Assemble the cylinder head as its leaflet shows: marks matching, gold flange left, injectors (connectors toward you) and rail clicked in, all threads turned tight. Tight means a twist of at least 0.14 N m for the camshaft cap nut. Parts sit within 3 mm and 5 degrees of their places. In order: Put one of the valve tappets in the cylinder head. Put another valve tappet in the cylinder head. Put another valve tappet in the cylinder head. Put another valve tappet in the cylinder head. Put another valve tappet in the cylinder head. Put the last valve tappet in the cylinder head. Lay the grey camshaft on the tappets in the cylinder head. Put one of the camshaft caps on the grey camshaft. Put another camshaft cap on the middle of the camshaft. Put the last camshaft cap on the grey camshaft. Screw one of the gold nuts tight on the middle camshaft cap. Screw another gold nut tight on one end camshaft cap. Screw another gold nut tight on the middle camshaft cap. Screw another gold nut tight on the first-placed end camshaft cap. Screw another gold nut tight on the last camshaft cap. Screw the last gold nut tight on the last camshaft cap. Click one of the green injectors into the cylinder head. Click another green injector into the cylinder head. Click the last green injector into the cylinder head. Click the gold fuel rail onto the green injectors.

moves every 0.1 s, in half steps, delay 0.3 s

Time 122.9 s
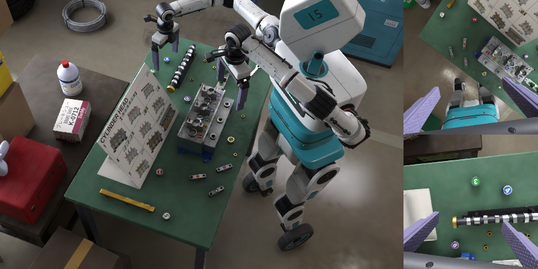C556 R476899608500600498556502583128e543833642 L537815499500600500455500589128e594766453

hold
hold
hold
R492508505502500501460
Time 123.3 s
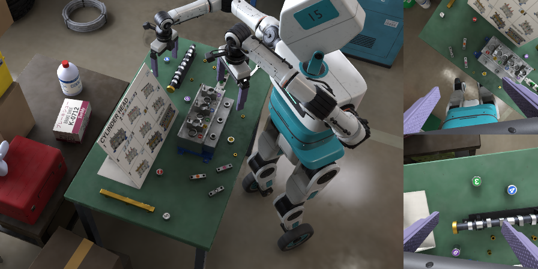C556 R475903607500600500558500582128e542835641 L537815499500600500455500589128e594766453

R482516513502500501460
R470532523500500500460
R457544535
R448554540500500500460
R446558541502500501460
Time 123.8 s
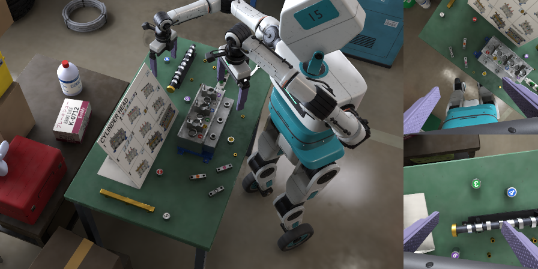C556 R471907610500600500558500582122e540838640 L537815499500600500455500589128e594766453

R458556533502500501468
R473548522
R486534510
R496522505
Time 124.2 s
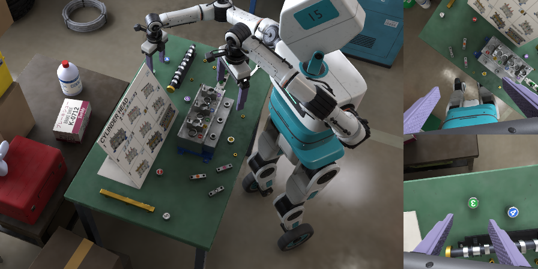C556 R462917617501600500558500582051e534847632 L537815499500600500455500589128e594766453

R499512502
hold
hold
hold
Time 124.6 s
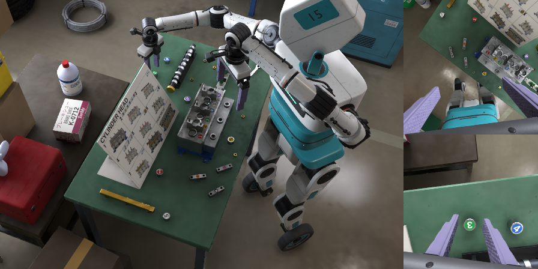C556 R459924620501600500558499582050e533849630 L537815499500600500455500589128e594766453

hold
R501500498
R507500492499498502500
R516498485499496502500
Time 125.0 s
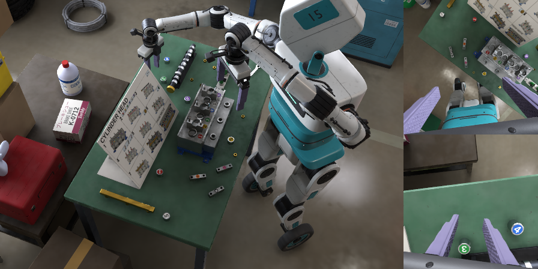C556 R459924620500600500558499582050e533849630 L537815499500600500455500589128e594766453

R531498475500488500500
R543500465500480500500
R543500465500476500500
R534498472499474497500
